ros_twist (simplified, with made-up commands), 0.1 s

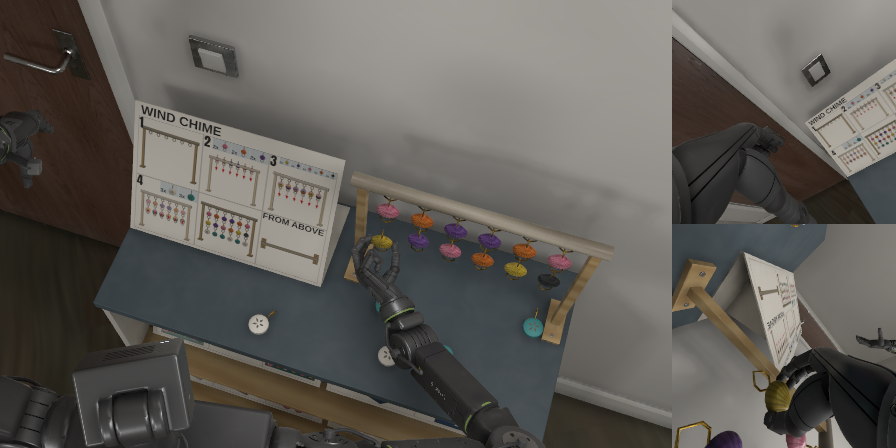R 542 -240 951, 99 -8 13, 8 100 0, 34, tips 13 16 104, 20 63 105, 4 63 105, -8 36 47, -19 35 42. L 478 308 1237, 0 0 -100, -100 0 0, 81, tips 13 10 103, 18 -89 104, 3 -90 105, -11 -90 102, -24 -88 86. Base. Camera -169 -264 2455, 44 7 -90, 15 -99 0

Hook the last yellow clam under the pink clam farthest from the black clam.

right_twist: {linear: {x: 0.066, y: -0.010, z: 0.000}, angular: {x: -0.04, y: 0.08, z: 0.00}}
right_gripper: {position: 0.019}
right_thumb: {thumb_x: 0.000, thumb_y: 0.000, thumb_z: 0.000}
right_index: {index_x: 0.000, index_y: 0.000, index_z: 0.000}
right_middle: {middle_x: 0.000, middle_y: 0.000, middle_z: 0.000}
right_ring: {ring_x: 0.000, ring_y: 0.000, ring_z: 0.000}
right_little: {little_x: 0.000, little_y: 0.000, little_z: 0.000}
left_twist: {linear: {x: 0.000, y: 0.000, z: 0.000}, angular: {x: 0.00, y: 0.00, z: 0.00}}
left_gripper: {position: 0.081}
left_thumb: {thumb_x: 0.000, thumb_y: 0.000, thumb_z: 0.000}
left_index: {index_x: 0.000, index_y: 0.000, index_z: 0.000}
left_middle: {middle_x: 0.000, middle_y: 0.000, middle_z: 0.000}
left_ring: {ring_x: 0.000, ring_y: 0.000, ring_z: 0.000}
left_little: {little_x: 0.000, little_y: 0.000, little_z: 0.000}
cmd_vel: {linear: {x: 0.000, y: 0.000}, angular: {z: 0.00}}
